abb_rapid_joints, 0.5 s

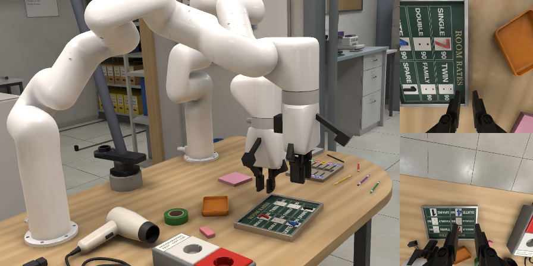R joints 66 40 -52 88 33 69 8, 595 -58 159, 0 0 -100, -1 -100 0, 28. L joints 9 15 24 131 -4 33 -56, 446 67 61, 0 -8 -100, -100 2 0, 21. Camera 937 -922 490, -56 79 -25, 83 56 -6
T_ROB_R: MoveAbsJ [65.8,40.0,-52.5,88.2,33.2,68.6,8.1], vmax, fine, tool0;
T_ROB_R: g_MoveTo 27.6;
T_ROB_L: MoveAbsJ [8.7,15.2,24.2,131.1,-3.7,32.6,-55.9], vmax, fine, tool0;
T_ROB_L: g_MoveTo 20.9;

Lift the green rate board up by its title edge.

T_ROB_R: MoveAbsJ [65.7,40.0,-52.5,88.2,33.2,68.6,8.0], vmax, fine, tool0;
T_ROB_L: MoveAbsJ [9.4,18.7,23.0,132.0,-5.6,28.1,-54.9], vmax, fine, tool0;
